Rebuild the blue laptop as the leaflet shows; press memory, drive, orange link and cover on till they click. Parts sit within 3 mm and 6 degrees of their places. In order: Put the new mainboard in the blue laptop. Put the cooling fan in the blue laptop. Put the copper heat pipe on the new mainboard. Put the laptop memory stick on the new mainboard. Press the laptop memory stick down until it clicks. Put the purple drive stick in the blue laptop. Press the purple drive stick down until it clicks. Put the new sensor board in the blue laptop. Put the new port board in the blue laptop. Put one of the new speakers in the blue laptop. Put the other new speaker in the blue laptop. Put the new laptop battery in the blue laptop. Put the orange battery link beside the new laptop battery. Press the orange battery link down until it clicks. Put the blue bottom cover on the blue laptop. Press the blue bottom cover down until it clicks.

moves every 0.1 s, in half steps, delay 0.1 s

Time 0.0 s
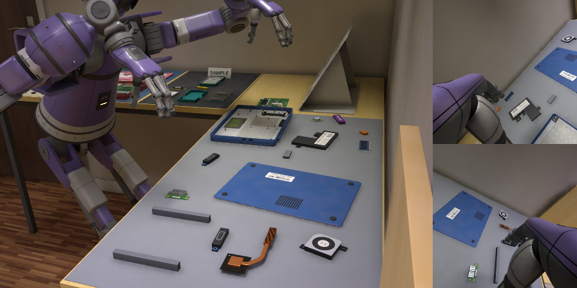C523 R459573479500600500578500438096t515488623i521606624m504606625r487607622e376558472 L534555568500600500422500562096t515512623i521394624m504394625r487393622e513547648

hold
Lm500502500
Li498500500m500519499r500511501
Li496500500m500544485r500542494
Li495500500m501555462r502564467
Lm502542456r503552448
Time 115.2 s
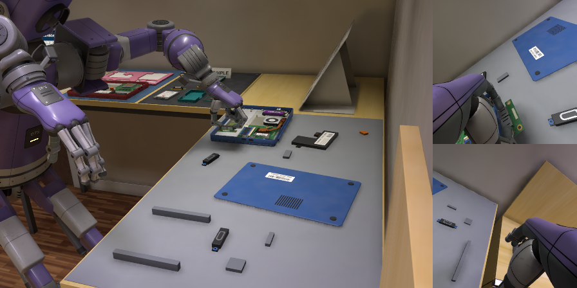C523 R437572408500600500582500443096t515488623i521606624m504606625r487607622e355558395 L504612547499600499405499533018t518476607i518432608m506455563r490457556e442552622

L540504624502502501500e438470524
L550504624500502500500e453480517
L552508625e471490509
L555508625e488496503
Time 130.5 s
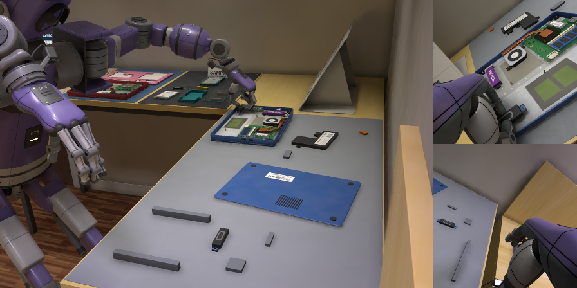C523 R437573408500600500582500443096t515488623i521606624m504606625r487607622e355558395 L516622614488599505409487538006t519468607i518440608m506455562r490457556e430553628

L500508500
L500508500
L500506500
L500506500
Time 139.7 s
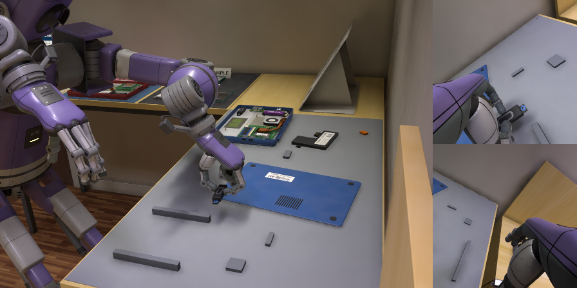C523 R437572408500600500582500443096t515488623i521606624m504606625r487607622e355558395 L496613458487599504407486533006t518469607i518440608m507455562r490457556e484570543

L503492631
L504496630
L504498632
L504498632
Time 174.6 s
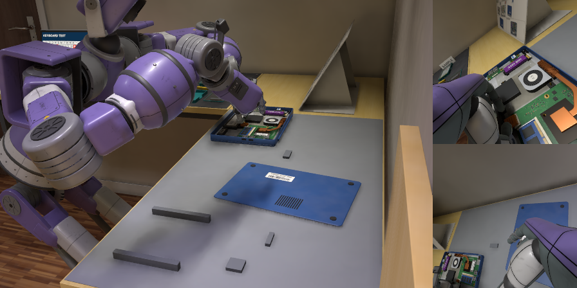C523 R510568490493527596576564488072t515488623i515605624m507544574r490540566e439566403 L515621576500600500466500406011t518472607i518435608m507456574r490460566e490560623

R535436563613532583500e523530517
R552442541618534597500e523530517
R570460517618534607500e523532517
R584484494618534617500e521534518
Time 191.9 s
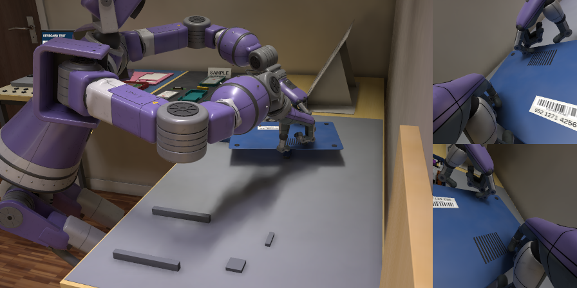C523 R547616517506600503585493553028t516517607i516576608m506544575r490540566e485570437 L550616562506600496422508562027t516483607i516424608m506456574r490460566e474554629

Rt505500499 Lt505499498 B493503575
B494503569
B494502564
Rt505501498 B495502554
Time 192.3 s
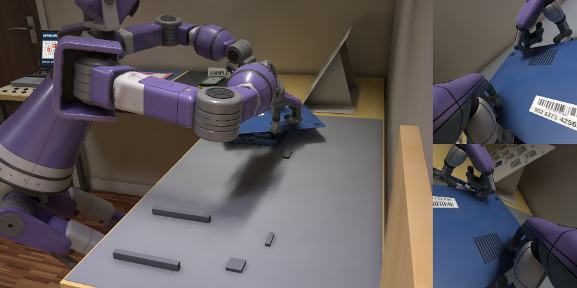C523 R544616550506600504572493569028t516517607i516576608m506544575r490540566e500570459 L536616595507600497410508544027t516482606i516424608m506456574r490460566e449555644

R498496506 B496502546
Lt505500498 B497501535
B498501524
B499501512
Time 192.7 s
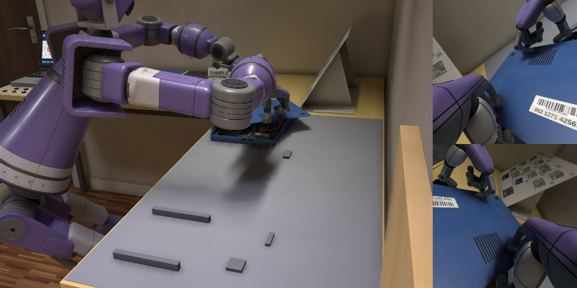C523 R539616566505600505564493577027t516517606i516576608m506544575r490540566e505570471 L527616610507600498406508533027t516482606i516424608m506456574r490460566e434555649

hold
Rt506500498
hold
Lt505501499
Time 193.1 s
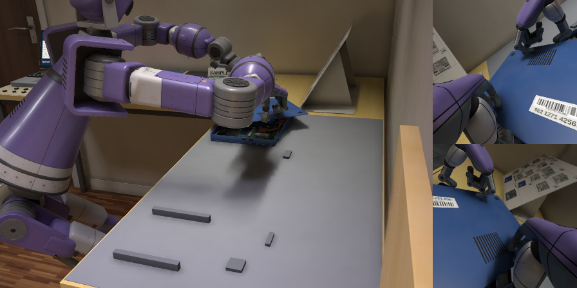C523 R539616567505600505563493577027t516517606i516576608m506544575r490540566e506570472 L526616611507600498406507533027t516482606i516424608m506456574r490460566e433555649

hold
Lt504501499
Rt505500498 Lt504500498
hold
Rt504500499
hold
R503498510502492501500 L496496489500492500500
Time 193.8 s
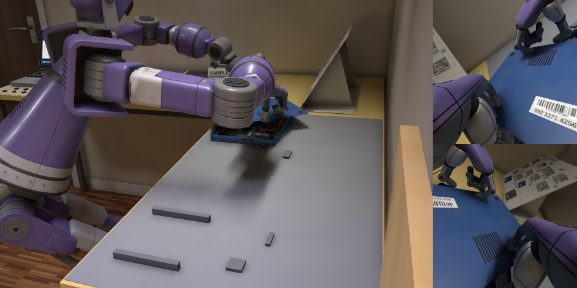C523 R539616567505600505563493577027t516517606i516576608m506544575r490540566e506570472 L526616611507600498406507533028t516483607i516424608m506456574r490460566e433555649

R511498513502480501500 L484496488500478500500
R517496517503470500500 L476496485500468500500t504500498
R517496520503466500500t504501498 L473496483500466500500
R516498522503466500500 L474496481500464500500
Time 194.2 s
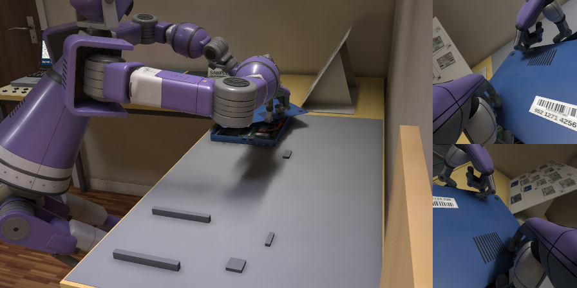C523 R542616569504600506550493587028t516517607i516576608m506544575r490540566e506570473 L522616610507600499402507517028t516483607i516424608m506456574r490460566e431553651

R516498522501466498500 L475496479501464498500
R515496523501466498500t504500499 L475496477501464498500e510492493
R514496525503466500500t503500499 L476494475500464500500e514494491
R511498526502466501500 L477494473500464500500e518496489
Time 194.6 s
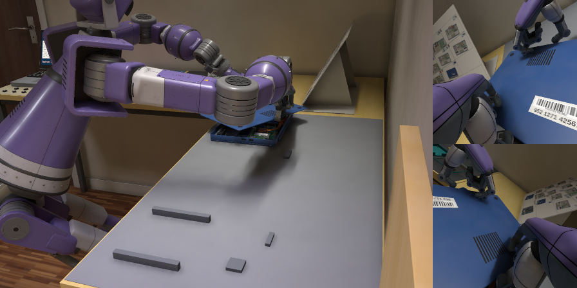C523 R546616572503600508526492596027t516518606i516576608m506544575r490540566e507571479 L516616607507600502401507492027t516483606i516424608m506456574r490460566e431552650

R510498527502466501500 L477498473500464500500
R507498528500464500500 L477498473501462498500
R504498528500464500500t504500499 L479496472501462498500
R501498528500466500500 L481496471500464500500
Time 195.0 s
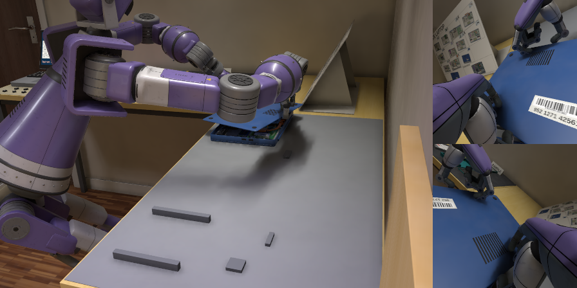C523 R549616577500600508500492600027t515518606i516576608m506544575r490540566e509572490 L511616602507600504406508466027t516483606i516424608m506456574r490460566e436553647

R500500527502466501500 L483496470500464500500
R499506524502470501500 L486506472500468500500e538504468
R497520518500478500500 L493518480500478500500e529508477
R496520512 L498520489500486500500t503500499e520510483
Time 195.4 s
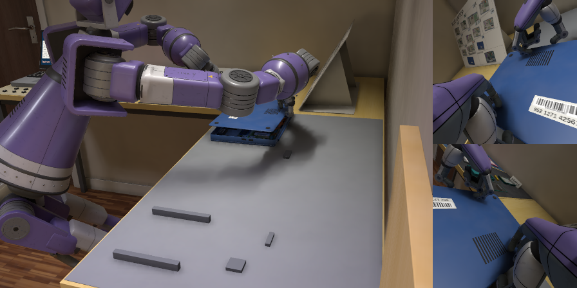C523 R550617581498600509478491597027t515517606i516576608m506544575r490540566e509573502 L507617597506600505416508446027t516483606i516424608m506456574r490460566e443554642

R494512508500496500500
hold
hold
Rt505500499
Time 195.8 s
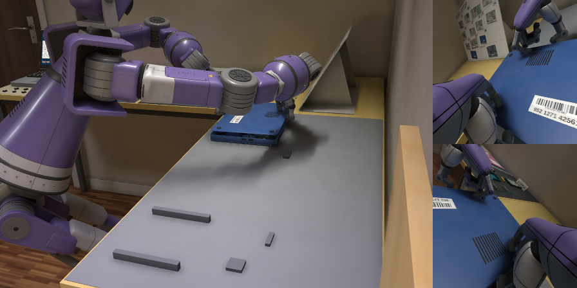C523 R549620582498600508474491596027t515517606i516576608m506544575r490540566e508574503 L506619596505600506418507443027t516483606i516424608m506456574r490460566e444555641

R496502502502504501500 L506498499501502498500
R496504499503506500500 L506502502501504498500
R494506498503506500500 L506504505501504498500
R494506501 L506504502
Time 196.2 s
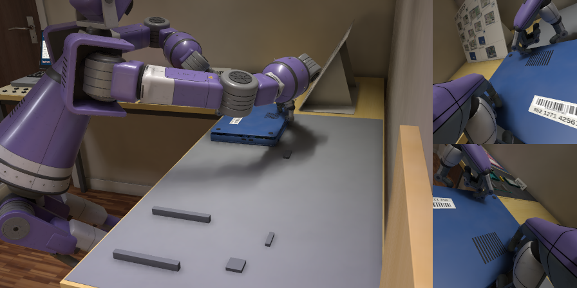C523 R549620581499600510477490597027t516517606i516576608m506544575r490540566e508575501 L506620597506600506417508445028t516483606i516424608m506456574r490460566e443556642

R495506504t504500499 L506504499
R496504505 L506502499
R495504504 L504502498
R495504504 L504502498
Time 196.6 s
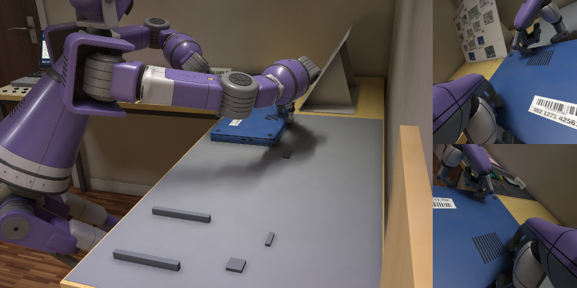C523 R549622581499599510477490597027t516517607i516576608m506544575r490540566e508575501 L507622597506600507416509446028t516483606i516424608m506456574r490460566e443556642

R495506504 L504504498
R495506504t503500499 L504504498
hold
R499500502 L503500500
L503500500500500500500
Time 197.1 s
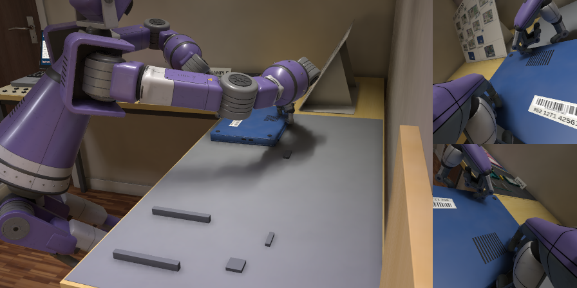C523 R549622581499599510477490597027t516517606i516576608m506544575r490540566e508576501 L506622597506600507417509446027t515482606i516424608m506456574r490460566e443557642

R498500503
hold
hold
hold
R507500500 L493500502
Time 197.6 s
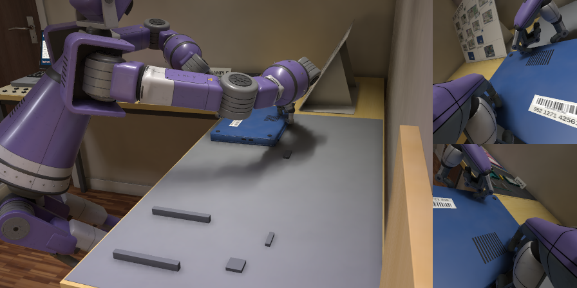C523 R549622581499599510477490597027t516517606i516576608m506544575r490540566e508576501 L506622597506600507416509446027t516482606i516424608m506456574r490460566e443557642

R514498498 L486496505
R502484501 L499484502t501501499
R481474506t499499500 L518474493t499501500
R461486513t498499500 L539488484t498501500
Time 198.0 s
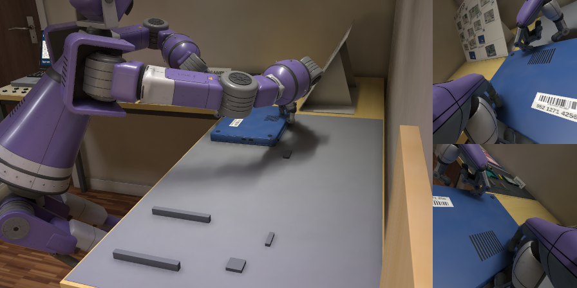C523 R550620581498599510477490597027t519518606i516576608m506544575r490540566e508575501 L506620597506600506416509446027t519482606i516424608m506456574r490460566e443556642

R450506518t497499500 L551506481t498501500
R463512513t498500500 L537512487t498500500
hold
hold
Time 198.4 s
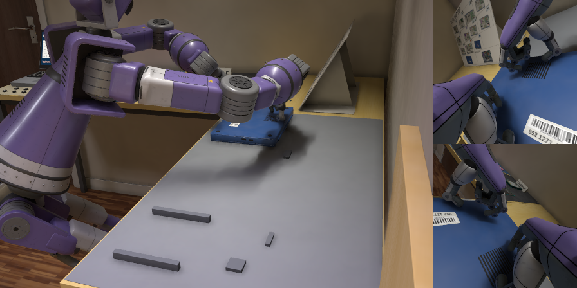C523 R542621584499600510478490597027t516517606i516576608m506544575r490540566e508576497 L514621594506600507416508446027t517482606i516424608m506456574r490460566e448557638

hold
hold
R502506501 L500504500
R500510500 L500508500
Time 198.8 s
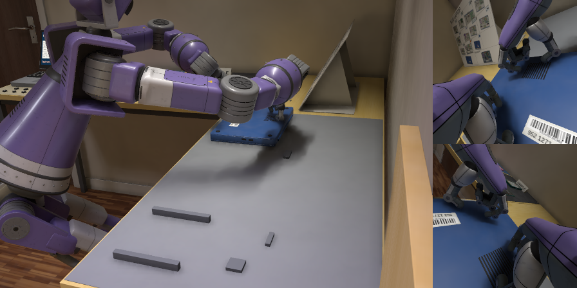C523 R542621584498599510478490597027t516517606i516576608m506544575r490540566e508577497 L514621594506600507416509446027t516482606i516424608m506456574r490460566e447557638

R500510500 L500512500
R500510500 L500510500
R500514500 L502514501t500501500
R500518500 L502516501
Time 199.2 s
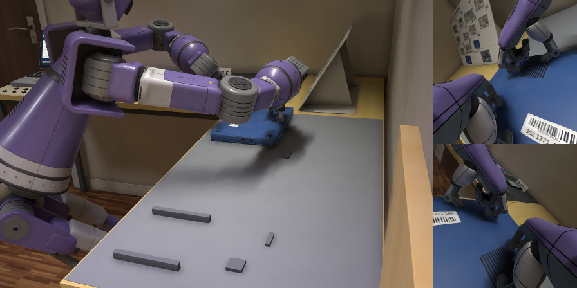C523 R542621584499599510478490597027t516518606i516576608m506544575r490540566e508577498 L514622594506600506416509446027t515482606i516424608m506456574r490460566e448558638

R502520501 L500520503e501506498
R502522501 L500522503500500500500e501504498
R500526500t501499501 L500526503t502502501
R503502502 L503502502
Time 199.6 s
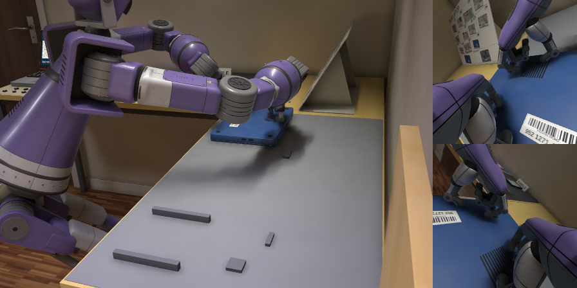C523 R542622584499600510478490597026t515518606i516576608m506544575r490540566e508577498 L514622594506600506416508446026t515481606i516424608m506456574r490460566e448558638

R503502502t501498501 L502502504t503503501
hold
hold
R498504499500500500500
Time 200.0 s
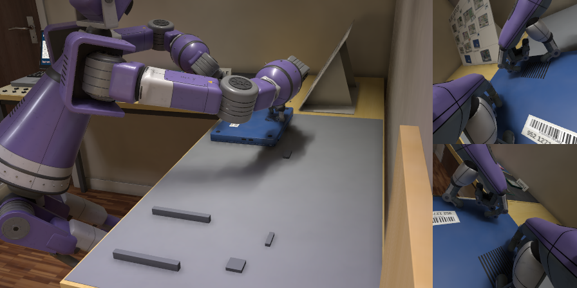C523 R542622584499600510478490597027t516517607i516576608m506544575r490540566e508577498 L514622594506600506417508446028t517483607i516424608m506456574r490460566e448557638

Lt500501500
R500502497 L498502499
R500490497 L498490499
R498470499 L498470499t500501500
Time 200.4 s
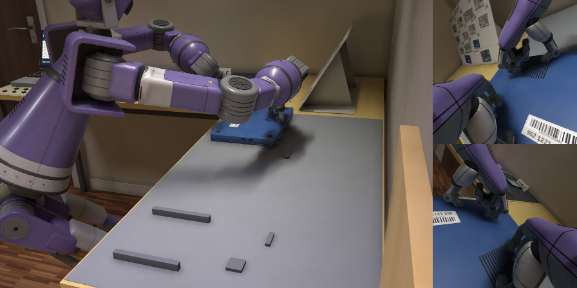C523 R542621584499600509478491597028t516517607i516576608m506544575r490540566e508577498 L514621594506600506416508446028t517483607i516424608m506456574r490460566e447557638

R500440500t500500499 L500442500t499500500
R500420500 L499420502
R500408500 L500406500t500499500e492444501
R500412500 L500412500t500499500
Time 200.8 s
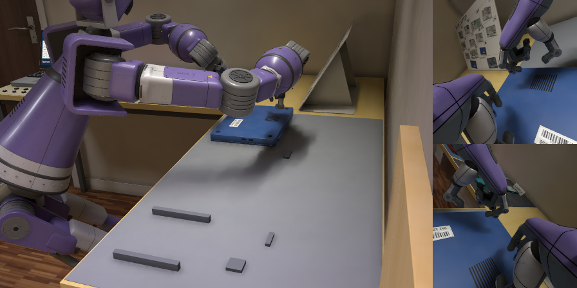C523 R542605584499600510478490597027t516517606i516576608m506544575r490540566e509570497 L514605594506600506416509446028t516483607i516424608m506456574r490460566e446549639

R500446500 L500448500
hold
hold
hold
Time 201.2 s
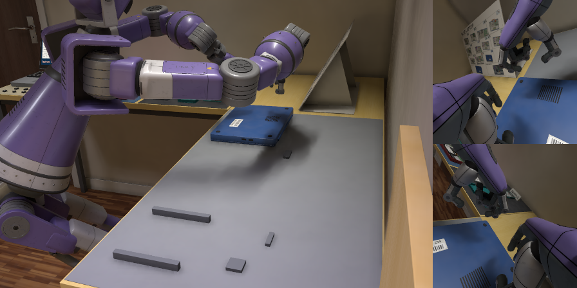C523 R542599584499600510478490597027t516517606i516576608m506544575r490540566e510566498 L514599594506600506416508446027t516483607i516424608m506456574r490460566e445545639

R499526502 L501524498500498500500
R499552502499498502500 L501552498497496500500
R499578502496494502500e495530504 L500578500496496499500
R499586502497494500500 L500586500498496499500e508546499
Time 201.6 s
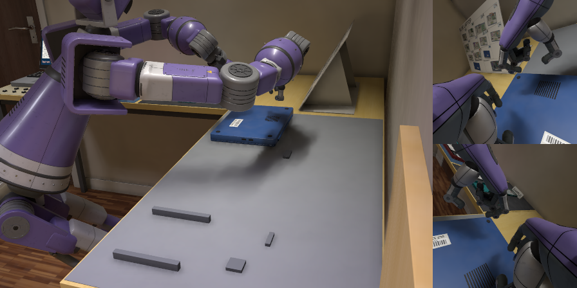C523 R542608584498600509476491597027t516517606i516576608m506544575r490540566e509570499 L514608594506600505418508444027t516483607i516424608m506456574r490460566e446551639

R497578500497496500500 L497578500498496499500e508536496
R500554500 L501554498
R500528500 L500528500
hold
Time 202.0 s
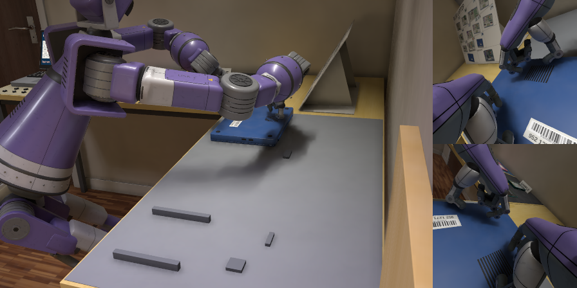C523 R542621584497600507474492596027t516517606i516576608m506544575r490540566e508576500 L514621594506600504419508442027t516483607i516424608m506456574r490460566e448557638

hold
hold
R500502500 L500502500
R500506500 L500506500
R500510500 L500510500
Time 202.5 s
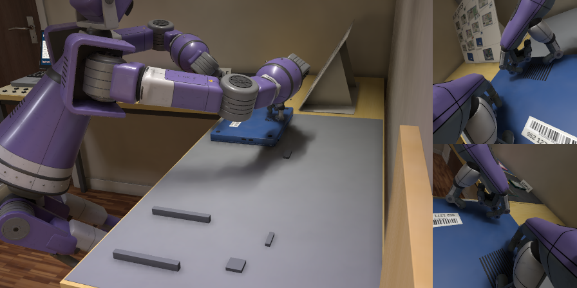C523 R542621584498600507474492596027t516517606i516576608m506544575r490540566e508576500 L514621594506600504419508442027t516483607i516424608m506456574r490460566e448558638

R500510500 L500510500
R500510500 L500510500
R500514500 L502514501
R500518500 L500518503
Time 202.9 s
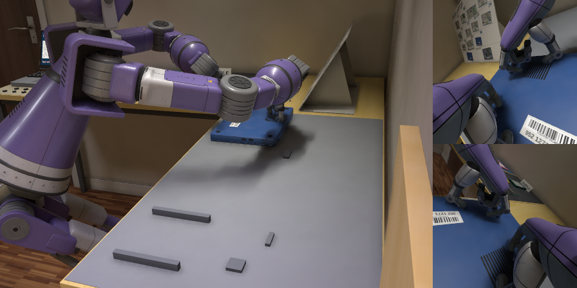C523 R542622584498600507474492596027t516518606i516576608m506544575r490540566e508577500 L514622594507600504419508442027t515482606i516424608m506456574r490460566e448558638

R500522500t500499500 L500522503t501501500
R502524501 L500526503
R502528501 L500530503
R502532501t501499501 L500532503t502502501
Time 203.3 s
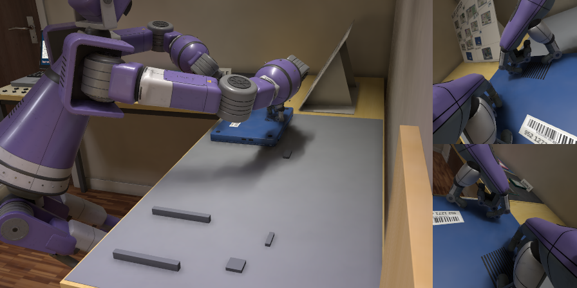C523 R541622584499600507474493596027t515518606i516576608m506544575r490540566e508577500 L514622593506600503419507442026t514481606i516424608m506456574r490460566e448559638

R502536501 L501536506t503503501
R503504502500500503500 L505504504500500500500
Rt501498501 L504504505t504504501
Lt503504501
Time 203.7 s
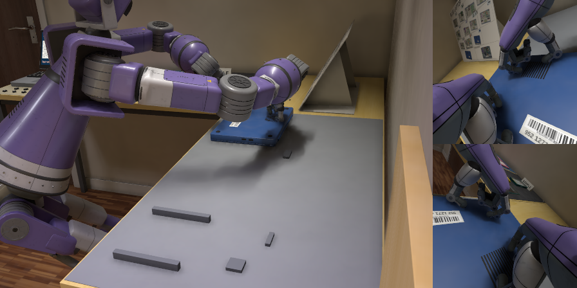C523 R542622584498600506474494596027t517517607i516576608m506544575r490540566e508577500 L514622594505600502418506442028t516483607i516424608m506456574r490460566e447559638

Lt502502501
Lt501501500
hold
R500502497 L497502500503500500500t500501500
R500490497 L497490500
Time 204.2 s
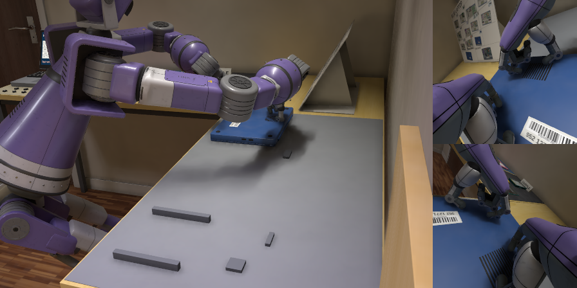C523 R542622584498600507474493596028t516517607i516576608m506544575r490540566e508577500 L514622594506600503419507442028t517483607i516424608m506456574r490460566e447559638

R498466499 L498468499
R500434500t500500499 L500436500t499500500e496462502
R500416500 L500414500t499499500e493446502
R500406500 L500404500
